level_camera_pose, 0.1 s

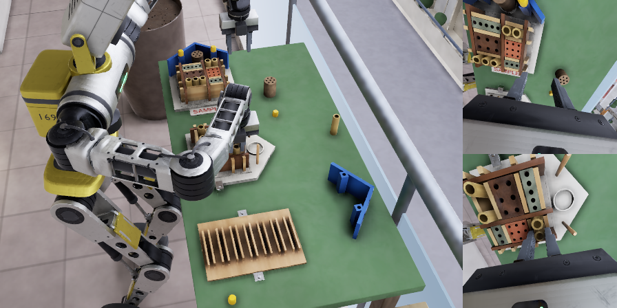R -2 1024 954, -2 99 12, 98 0 20, 21. L 9 940 1299, 1 100 0, 98 -1 19, 49. Base. Camera 1112, -1 74 67, 100 2 0
R499756488498599512598500520021 L502735575501600500598499519049 B500500500

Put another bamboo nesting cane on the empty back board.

R499756488498599512598500520000
